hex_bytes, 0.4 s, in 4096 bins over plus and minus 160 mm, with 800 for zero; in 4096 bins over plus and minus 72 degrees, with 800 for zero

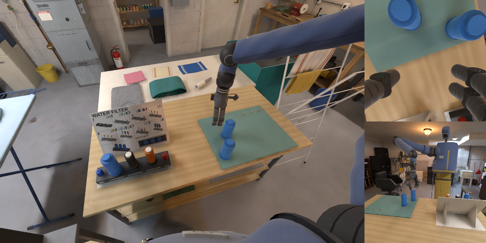R 191 632 603, -1 100 0, -11 0 -99, 75, tips 0 -50 177, 15 48 178, -15 48 178. Head -9 48. Camera 880, 0 74 67, 100 0 0

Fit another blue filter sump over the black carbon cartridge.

C0C6038CD7FC7FD65680D800800800800800800800800800800800
